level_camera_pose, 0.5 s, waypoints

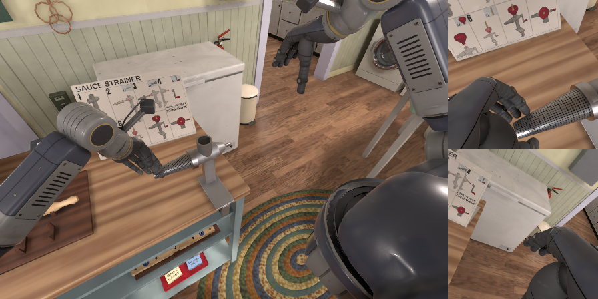R 154 221 471, -12 99 6, -29 -10 95, 96, tips 15 -12 123, 21 106 124, 4 106 125, -13 107 122, -28 104 102. L -182 438 358, 46 89 -9, 48 -33 -81, 35, tips 15 -21 124, 21 -69 125, 4 -73 125, -13 -74 122, -28 -76 109. Base. Camera 602, 0 71 70, 100 0 0
R539555368488599506471490595096t500500500i500500500m500500500r500500500l500500500 L455609340546589491548467419035t500500500i500500500m500500500r500500500l500500500 B500500500

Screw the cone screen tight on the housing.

R538555368488599506471490595096 L454612339546588490548466419010t502481496i499510498m500507499r500509500l501510500
